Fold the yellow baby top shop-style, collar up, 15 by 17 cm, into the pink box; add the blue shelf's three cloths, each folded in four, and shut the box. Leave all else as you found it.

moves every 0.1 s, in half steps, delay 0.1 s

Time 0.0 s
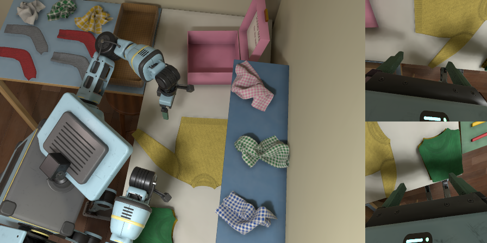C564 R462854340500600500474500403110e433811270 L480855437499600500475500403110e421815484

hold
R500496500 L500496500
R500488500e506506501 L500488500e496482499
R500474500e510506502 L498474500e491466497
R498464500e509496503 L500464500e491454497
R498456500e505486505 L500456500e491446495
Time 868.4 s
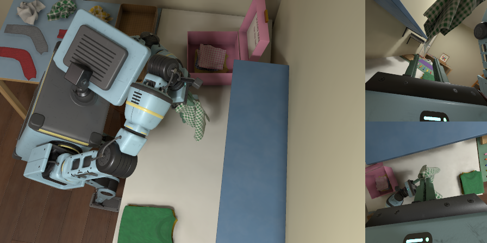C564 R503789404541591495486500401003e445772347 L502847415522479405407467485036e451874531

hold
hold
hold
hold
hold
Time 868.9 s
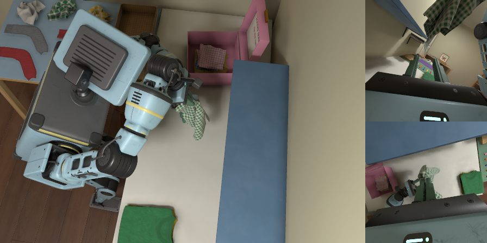C564 R503789404541591495486500401003e445772347 L502847415522479405407467485036e451874531

hold
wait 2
Le505490505
Le507484509
Le507482509
hold
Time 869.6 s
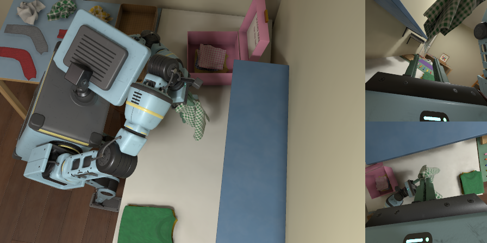C564 R503789404541591495486500401003e445772347 L502847415522479405407467485036e453871533

Le505486505
hold
hold
hold
hold
R500488500 L501490496498500500500
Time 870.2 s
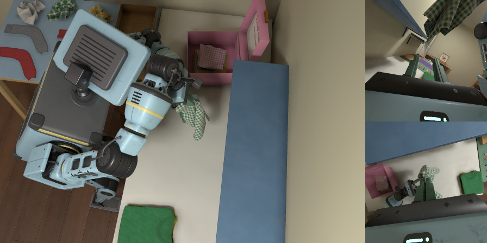C564 R503789404541591495486500401003e445772347 L502847415522479405407467485036e453869533

R500474500 L503480491494498499500
R500464500 L502474488494498499500
R500458500 L502472484494498499500
R500454500 L503466481494498499500e513508478
R498454500 L505464481494498499500
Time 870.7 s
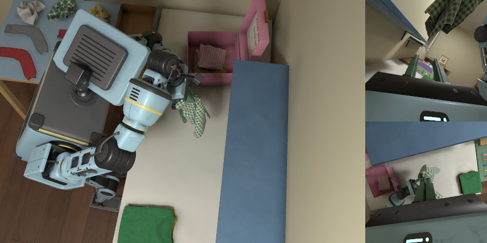C564 R503781403540591495486501401003e443769352 L503841412524474406407467486036e456871529

R500458500 L505464483494498499500
R500462500 L504466483494496499500
R500472500 L504468483492496499500
R500482500 L504470485492498499497
R502490500 L504476489494498499497
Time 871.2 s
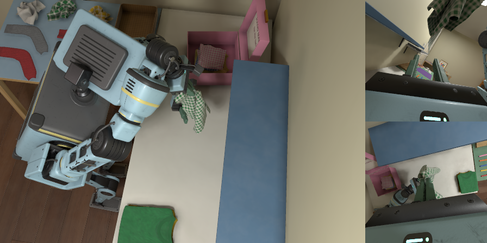C564 R503771404540591495487500401003e441766359 L504831407526468409407467485035e460871523

L503482491494498499500
L501490496
hold
hold
hold
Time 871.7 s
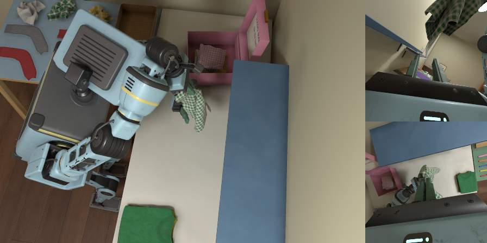C564 R503770404541591495486500401003e440766360 L505828406526465410407467486033e461871521

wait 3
L504494485
L508488471
L512482460
L514482457
L511484464
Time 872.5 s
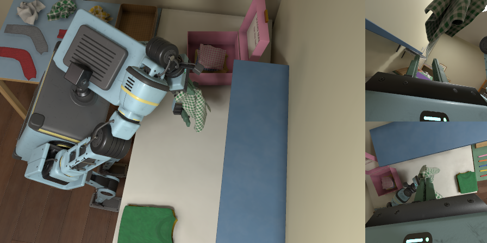C564 R503770403541591495486500401003e440766360 L507825399526465410407467486033e467868515

L506490475
L504494487
hold
hold
L500500502500500500491
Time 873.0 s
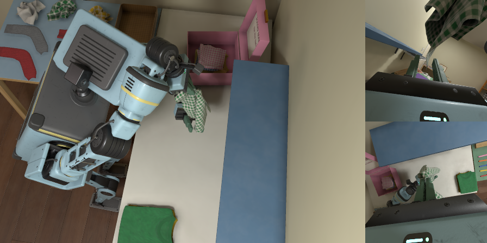C564 R503770404541591495486500401003e440766360 L508824395526465410407467486033e469866512

hold
L500500500
hold
L498500500500500500492
hold
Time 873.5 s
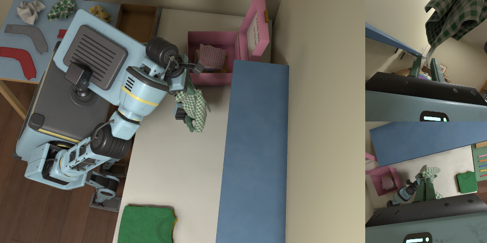C564 R503770404541591495486500401003e440766360 L508824395526465410407467486017e469866512

L500500500
L500500500500500500493
hold
L500500500500500500492
hold
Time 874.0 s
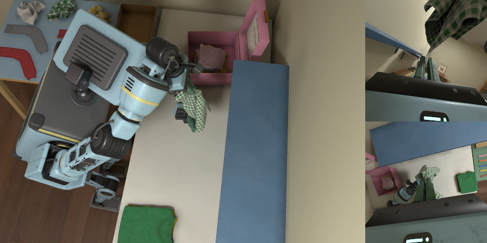C564 R503770403541591495486500401003e440766360 L508824395526465410407467486002e469866513

hold
hold
hold
hold
hold
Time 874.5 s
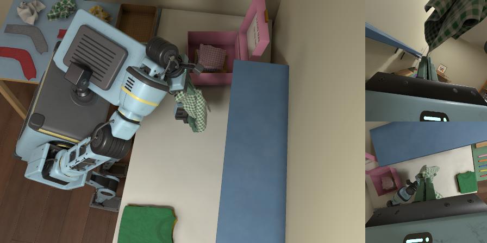C564 R503770404541591495486500401003e440766360 L508824395526465410407467486002e469866513

hold
hold
R499506496500498500500 L499500504512500498500
R499510492500496500500 L499502508524502498500
R498512488500494500500 L500502514528502500500
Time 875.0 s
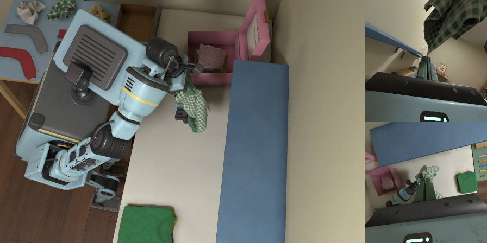C564 R503771403541591495487500401003e441766357 L508823395526469408406469484002e471857517

R498514486500494500500 L501502518528502500500e513376547
R498518484500496500500 L501502520528500498500e504374542
R497518482500496500500 L501500522528500498500
R497518482500494498500 L502500524528500498500
R497520480500494498500 L502498526528502498500
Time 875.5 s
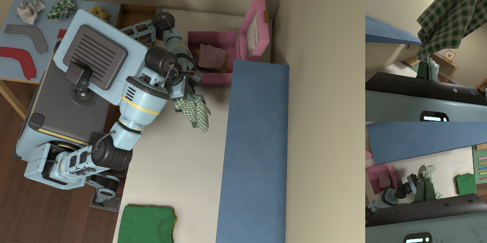C564 R502775399541591497492500400003e442768348 L508823400524493403406474478002e472826528

R497520480500496500500 L500498526528502500500
R499522480500496500500 L500498528528500500500
R497522480500494500500 L500496528528500498500
R497522478500494500500 L500496528528502498500e475436508
R497524480500496500500 L500496528528502498500e475446508
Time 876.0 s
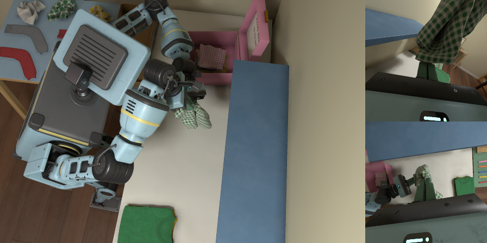C564 R502781394542591499497500400003e443771340 L508823407523514404405481474002e467808531

R497524480500496500500 L501496530528500498500e475450506
R497524482500494500500 L501494530528500498500e477456506
R497524482500494500500 L501496530528500498500e482468503
R500524486500496498500 L500496528528502498500e486476502
R498526488500496498500 L500498526528502498500e494488499
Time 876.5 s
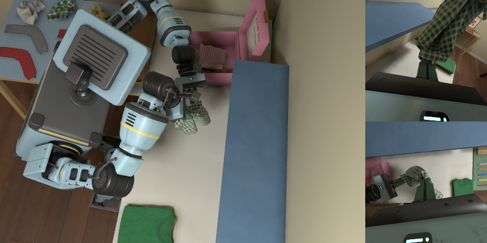C564 R501787389543590501502500400003e443775332 L507821415522538410405489472002e461796533

R498526488500494500500 L498496525528500498500e496490499
R498524490500494500500 L498498525526500498500e497490496
R499524494500496500500 L497498523526502498500e499490494
R499524496500496500500 L499498520526500500500e502490490
R500524500500492498500 L499498520524492509500e504490487
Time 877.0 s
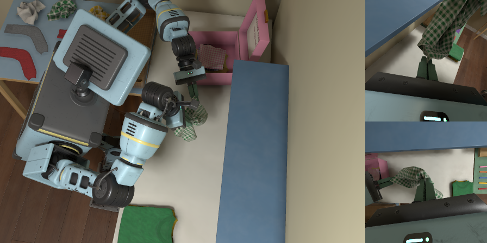C564 R500795386543590503506500400003e443780325 L507821422521561423404498472002e459793532

R498524502500488498500 L497498519521484517500e504490487
R499526504502488498500 L495500519519478521500e506490485
R497528505502488498500 L495498519517478522500e505488483
R495530507502488498500 L495498519517478522500e507492483
R495532507500488498500 L493498519518478524500e511494480
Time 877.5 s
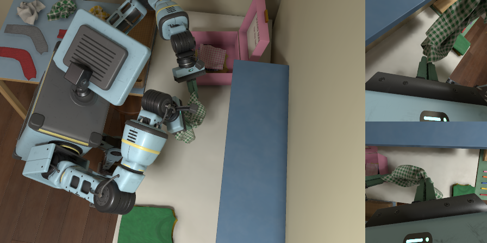C564 R500802387545589508517500401003e444785320 L506820428520577439411489456002e461790528

R493532509500488498500 L493498519518478524500e513496478
R491532509502488498500 L493498519517478522500e513496478
R492534511502488500500 L491500520519478521500e513498478
R492532511502488498500 L491496518519478521500e514498476
R492536511500488498500 L491498518518478524500e516502475
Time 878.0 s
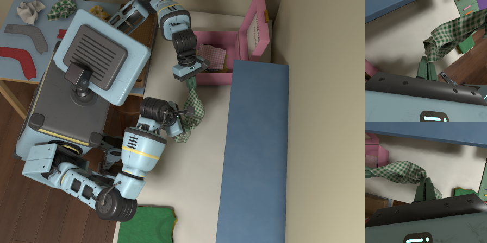C564 R498811390545588514528501404003e445790316 L503820433513590457425480437002e464790522

R490534512500490498500 L489498518518478524500e514502476
R490534514502490498500 L489498518518478524500
R490532514502488498500e500514490 L488496516517478522500
R490530514502488498500e501512492 L488494516517480522500
R490530514500488500500e503514493 L488496516518478524500
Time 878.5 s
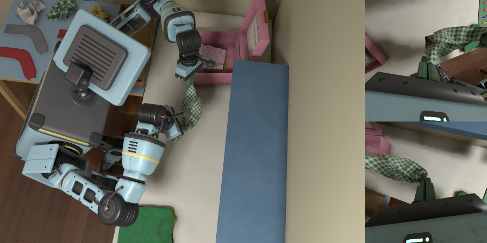C564 R495820393545587519538501407003e445794314 L500819437499597474444478420002e466787516

R492530513500488500500 L490498516518478524500
R492528513502488498500 L490498514519478521500
R492526513502488498500 L490496512519478521500
R492522513502488498500 L490496512518478524500
R492520513500488498500 L492496511518478524500
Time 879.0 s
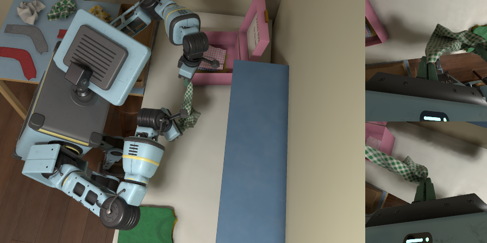C564 R493827397544586525548501412003e447798312 L497818441482598489466483408002e468785509

R494518513500488498500 L491498509517478522500
R496514513502488498500 L491498507517478522500
R496512511502488498500 L491496505518478524500
R497508509500488498500 L493496505520480523500e505496469
R499504508500490498508 L494498503517482522500e499488470
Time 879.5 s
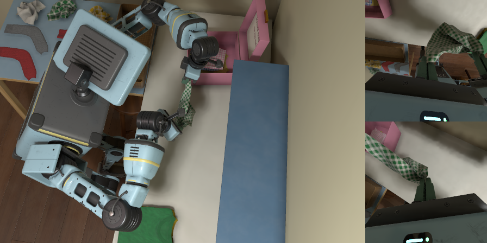C564 R491831400543585530557500418003e448802312 L495817443462592499488494401002e470784501

R500502510502492500500 L496498503510488513500
R500502510500496500512
R501500508500498500500
R501498506500498500511
R501498504
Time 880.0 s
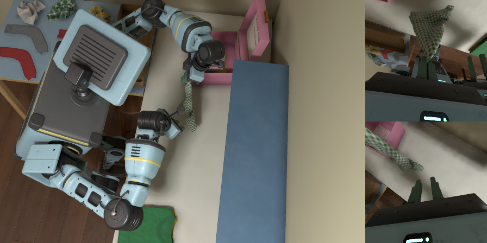C564 R491832403542585532561500421023e448802313 L494817444455589502495500400002e470783499

R501496504
R498494498502498498500
R495490493503498495500
R490486485503498495500
R487482484503496495500
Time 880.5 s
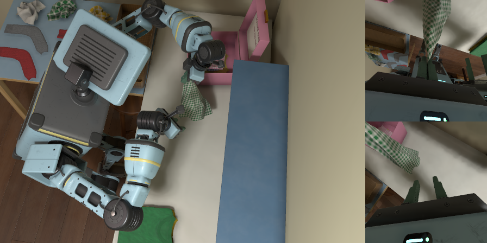C564 R491830402543584534563500422034e447802311 L495817444455589502495500400002e470783499

R490484485505496495500
R492488489503498495500
R495494493502498498500
hold
hold
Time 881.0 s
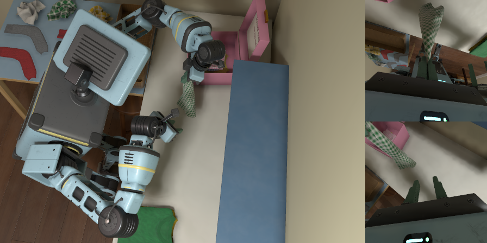C564 R488827399545581538565500424034e444803307 L494817444455589502495500400002e470783499

hold
hold
hold
hold
hold
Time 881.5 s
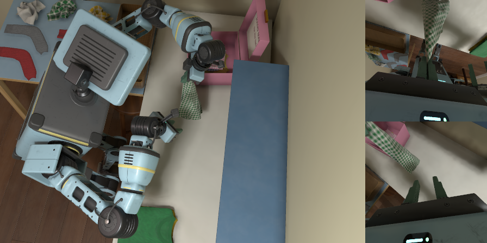C564 R488827399544581538565500424034e444803307 L495817444455589502495500400002e470783499

hold
hold
hold
hold
hold
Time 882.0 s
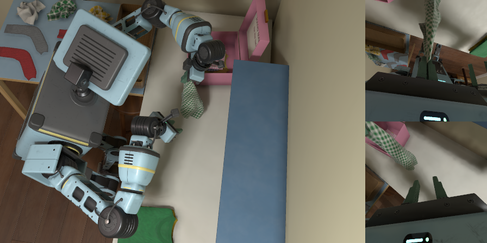C564 R488827399544581538565500424034e444803307 L495817444455589502495500400002e470783499

hold
hold
hold
hold
hold
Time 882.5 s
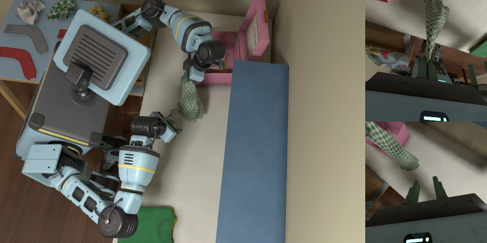C564 R488827399544581538565500424034e444803307 L495817444455589502495500400002e470783499

hold
hold
hold
hold
hold
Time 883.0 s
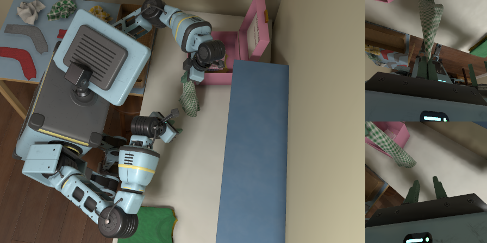C564 R488827399544581538565500424034e444803307 L495817444455589502495500400002e470783499

hold
hold
hold
hold
hold
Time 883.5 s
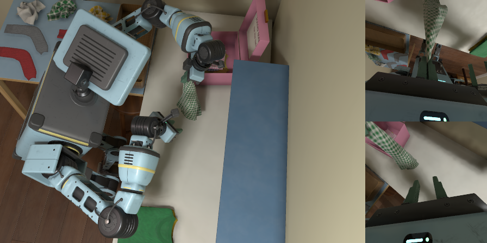C564 R488827399544581538565500424034e444803307 L495817444455589502495500400002e470783499

hold
hold
hold
hold
hold
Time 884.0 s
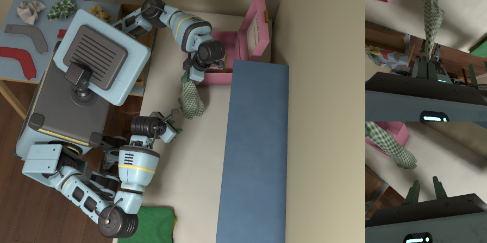C564 R488827399544581538565500424034e444803307 L495817444455589502495500400002e470783499

hold
hold
hold
hold
hold
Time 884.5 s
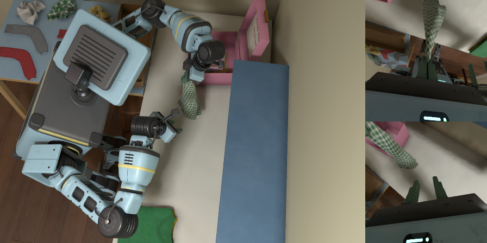C564 R488827399544581538565500424034e444803307 L495817444455589502495500400002e470783499

hold
hold
hold
hold
hold
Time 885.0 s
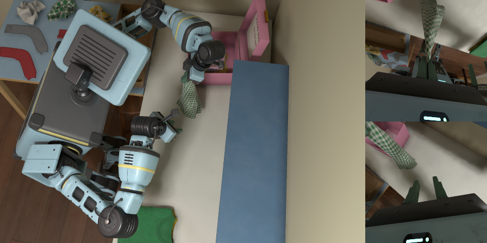C564 R488827399544581538565500424034e444803307 L495817444455589502495500400002e470783499

hold
hold
hold
hold
hold
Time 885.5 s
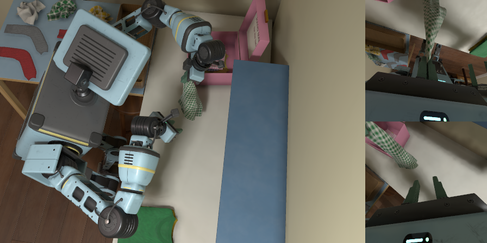C564 R488827399544581538565500424034e444803307 L495817444455589502495500400002e470783499

hold
hold
hold
hold
hold
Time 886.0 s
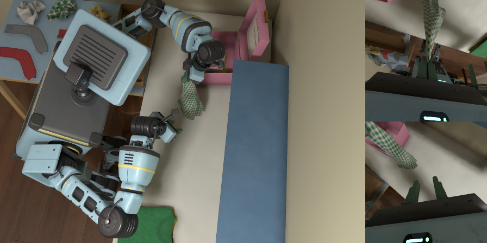C564 R488827399544581538565500424034e444803307 L495817444455589502495500400002e470783499

hold
hold
hold
hold
hold
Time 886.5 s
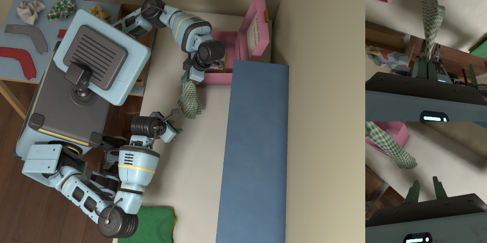C564 R488827399544581538565500424034e444803307 L495817444455589502495500400002e470783499

hold
hold
hold
hold
R501506504503502493500 L501500496500486500500
R501512508506504489500e495504493 L503500493500472500500
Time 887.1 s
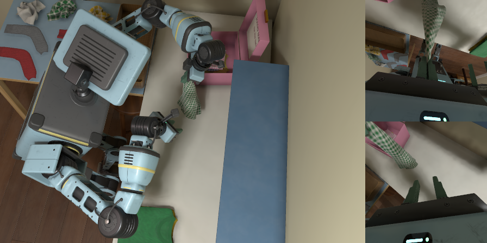C564 R488827400546580538564499424034e444803307 L495817443455589501498500400002e470783500

R500518510508506489500e495506491 L505500493500468500500
R498518512508506489497 L507500493500468500500
R496522515508504489500 L509500491500468500500
R496524515508504489500 L509500491500470500500e502510514
R498526514508506489500 L509500491500470498500e502510516
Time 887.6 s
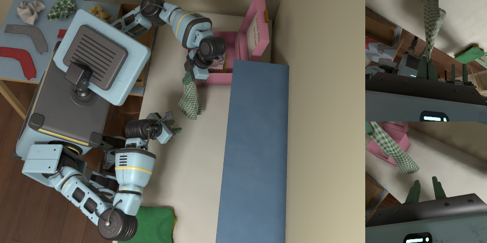C564 R488833403556571542561498421031e444806305 L496817441456589488527500404002e469784503

R498528516508506489500 L511502490498468498500e502510516
R496530517508504489500 L511500490498468500500e500508514
R495532517506504489500 L511500490500470500500e502510512
R496530517506504489500 L512498488500470500500e502510512
R496530517508506489500 L513500490500468500500e502508512
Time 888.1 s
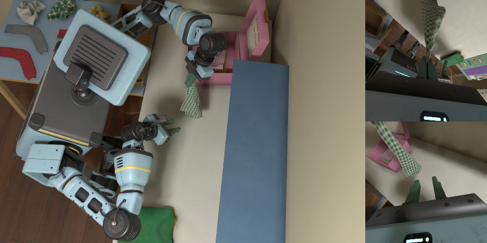C564 R487841407565562544557498418031e447812307 L499817439462589476554500416002e470786506

R495532517508506489500 L511500490500468500500e500510516
R495532519508504489500 L511500490498468498500e502512516
R496530517508504489500 L513500490498468498500e502510514
R496528517508506487500 L513502492500470500500e500508512
R496526515508506487500 L511500490500470500500e498504512
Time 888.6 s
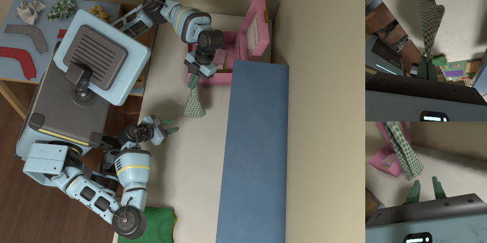C564 R486849412574551544552498415031e452821311 L503817436470589466576500435002e470789510

R496526515506504489500 L511500492500468500500e498508514
R496524513506504489500 L511500492500468498500e500510514
R496522513508506489497 L511500492498470498500
R498520510508506489500 L509500493498470500500
R498516510508504489500 L509498495500468500500
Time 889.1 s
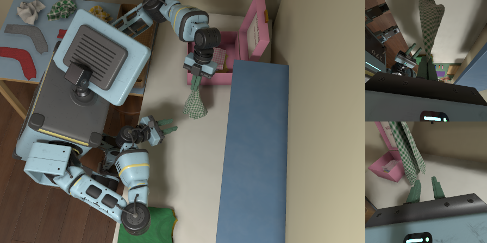C564 R485855416581539544548499412028e455832316 L506817434481589458591500459002e469790514

R497512509508504489500 L507498495500468500500
R499510506506504489500 L506500497500472500500
R500506502503504493500 L504502499500482500500
R500502500502502498500
hold
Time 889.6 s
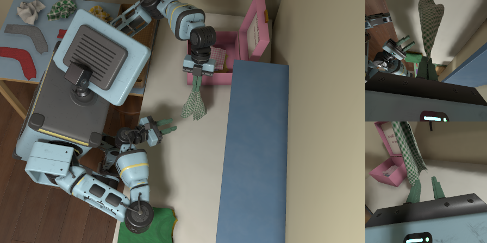C564 R484857417585531543546500411028e456838319 L507817433490589456598500478002e467789516

hold
hold
hold
hold
hold
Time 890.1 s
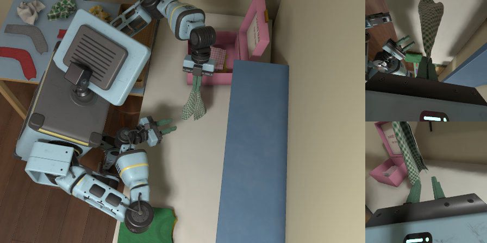C564 R484857417585531543546500411028e456838318 L507817433490589456598500478002e467789516

hold
hold
hold
hold
hold
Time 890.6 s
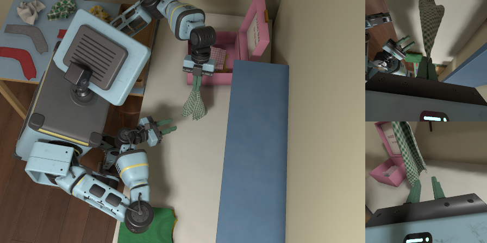C564 R484857417585531543546500411028e456838318 L507817433490589456598500478002e467789516

hold
hold
hold
hold
hold
hold
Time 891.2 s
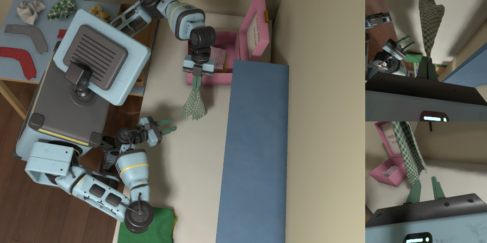C564 R484857417585531543546500411028e456838318 L507817433490589456598500478002e467789516

hold
hold
hold
hold
hold
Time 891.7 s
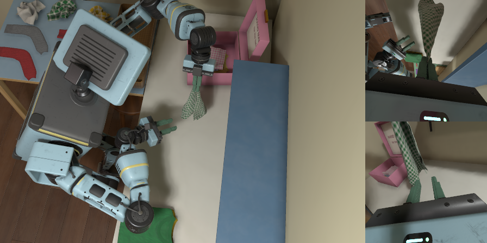C564 R484857417585531543546500411028e456838318 L507817433490589456598500478002e467789516

hold
R509502503500494498500
R515504506502490498500
R521506507502488498500
R525508506502488498497e489496481
R527510506502488498500e489496483
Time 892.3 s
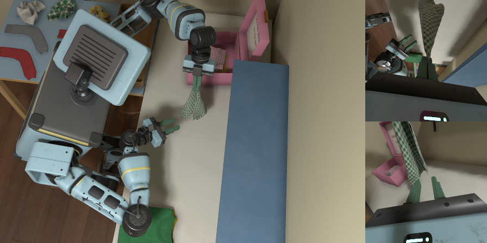C564 R488858418582530549552500414028e454838316 L507817433490589456598500478002e467789516

R529508508502488498500e490500485
R529508508502488498500e490502487
R529510508504488497500e492502489
R527510506502488498500
R525506506501488496500
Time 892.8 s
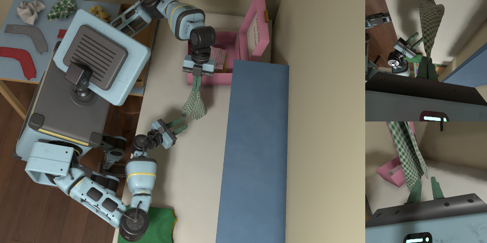C564 R496861420576527560562500421025e452838311 L507817433490589456598500478002e467789516

R519504507501488496500
R513506504502490498500
R506502501502494500500
hold
hold
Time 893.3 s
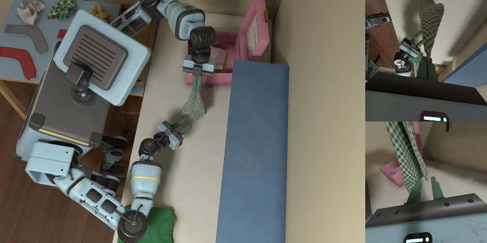C564 R499862421572524565567500426025e450839310 L507817433490589456598500478002e467789516

hold
R509504509500500500497
R521506517
R528508522
R528510524
R523508521
